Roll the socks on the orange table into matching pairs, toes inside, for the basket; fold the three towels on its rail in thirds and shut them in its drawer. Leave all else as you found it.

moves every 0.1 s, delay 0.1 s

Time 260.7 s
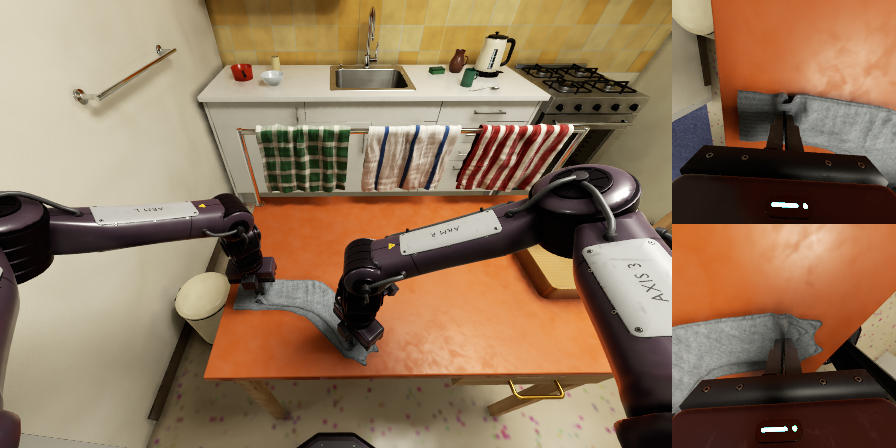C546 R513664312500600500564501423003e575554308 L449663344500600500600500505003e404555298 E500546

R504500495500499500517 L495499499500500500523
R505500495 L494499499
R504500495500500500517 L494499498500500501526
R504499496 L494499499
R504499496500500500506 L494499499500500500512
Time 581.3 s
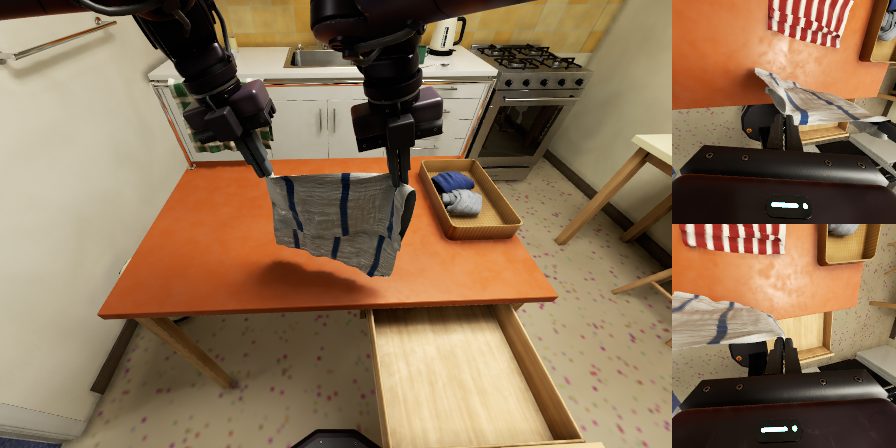C546 R527565338523597500597477503002e554487273 L472565344528596501596472499002e410502279 E500546

hold
hold
hold
R509500498
hold
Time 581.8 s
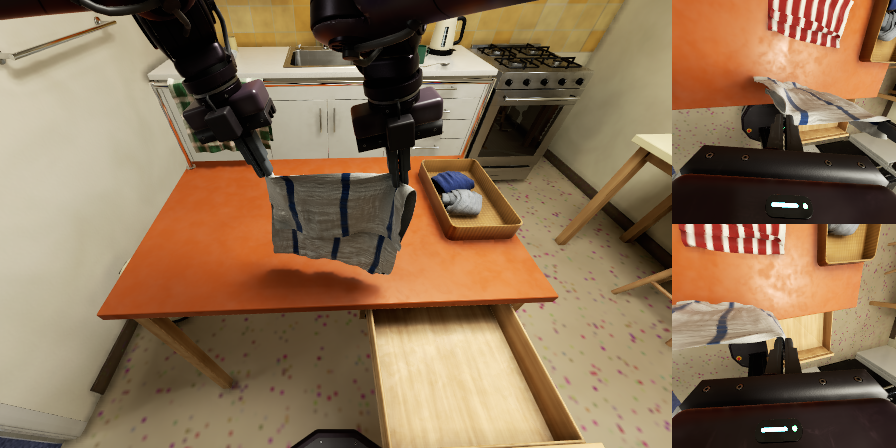C546 R527565338523597500597477503002e554487272 L472565344528596501596472499002e410502278 E500546

hold
hold
hold
hold
hold
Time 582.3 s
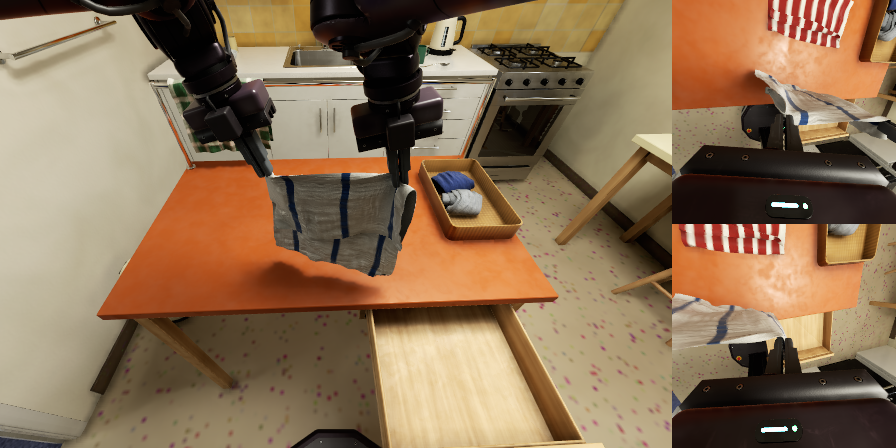C546 R527565337523597500597477503002e554487272 L472565344528596501596472499002e410502278 E500546

hold
hold
hold
hold
hold
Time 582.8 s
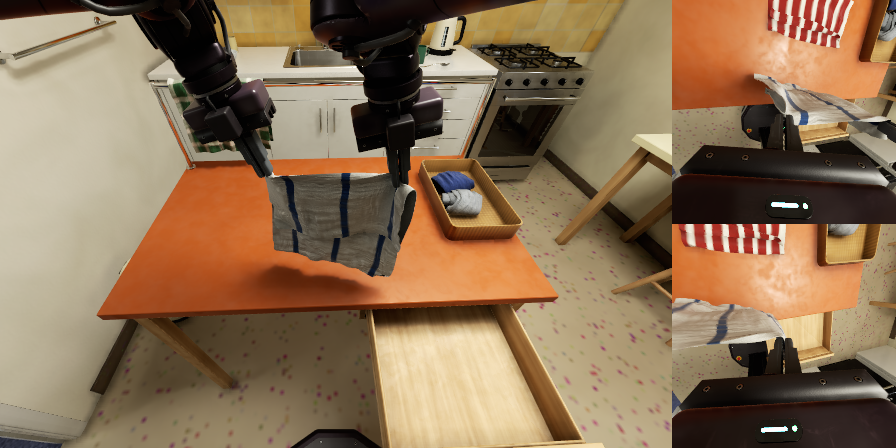C546 R527565337523597500597477503002e554487272 L472565344528596501596472499002e410502278 E500546

hold
hold
hold
hold
hold
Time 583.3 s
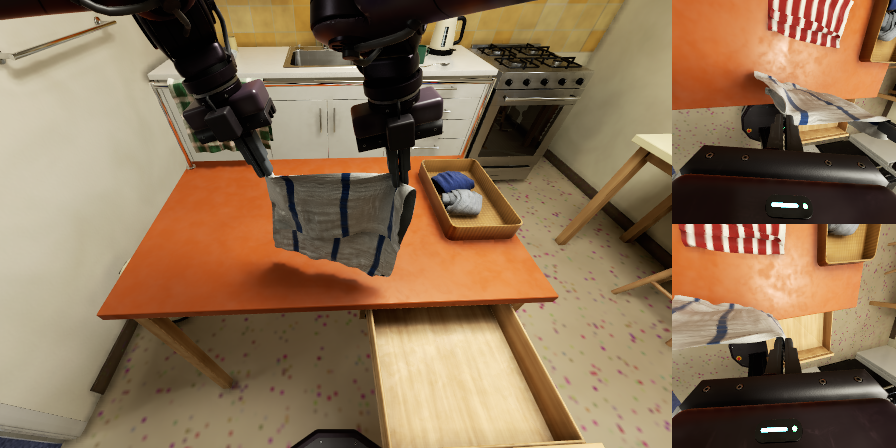C546 R527565337523597500597477503002e554487272 L472565344528596501596472499002e410502278 E500546

hold
hold
hold
hold
hold
hold
